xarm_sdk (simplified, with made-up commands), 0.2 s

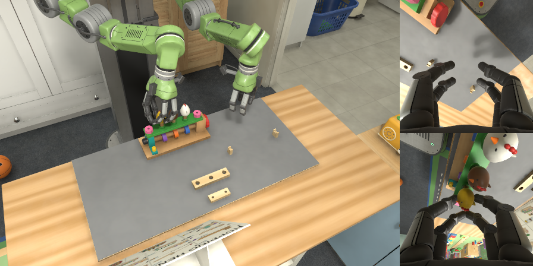R 451 -61 150, 12 -27 -95, 90 43 -1, 26, tips 18 -21 147, 18 20 147, -18 4 147, -18 -7 146. L 490 232 129, 0 0 -100, -61 79 0, 43, tips 18 29 147, 18 -30 147, -18 -29 147, -18 30 147. Base. Camera 1131 -249 869, -59 30 -75, 43 90 2
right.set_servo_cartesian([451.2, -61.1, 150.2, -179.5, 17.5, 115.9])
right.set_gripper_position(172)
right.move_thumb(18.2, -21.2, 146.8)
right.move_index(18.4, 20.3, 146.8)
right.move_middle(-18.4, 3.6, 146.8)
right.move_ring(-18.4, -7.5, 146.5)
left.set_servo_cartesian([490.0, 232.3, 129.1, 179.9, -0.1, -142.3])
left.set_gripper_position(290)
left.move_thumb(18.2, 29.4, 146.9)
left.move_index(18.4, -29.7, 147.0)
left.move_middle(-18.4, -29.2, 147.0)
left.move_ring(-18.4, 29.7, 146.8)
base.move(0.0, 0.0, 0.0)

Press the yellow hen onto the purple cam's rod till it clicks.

right.set_servo_cartesian([451.2, -61.2, 150.3, -179.5, 17.5, 115.9])
right.set_gripper_position(73)
right.move_thumb(18.2, -14.2, 143.7)
right.move_index(19.4, 11.4, 143.8)
right.move_middle(-18.4, -5.4, 141.8)
right.move_ring(-18.4, 1.5, 142.4)
left.set_gripper_position(289)
left.move_thumb(18.2, 29.3, 146.9)
left.move_index(18.4, -29.4, 147.0)
left.move_middle(-18.4, -29.3, 146.9)
left.move_ring(-18.4, 29.8, 146.8)
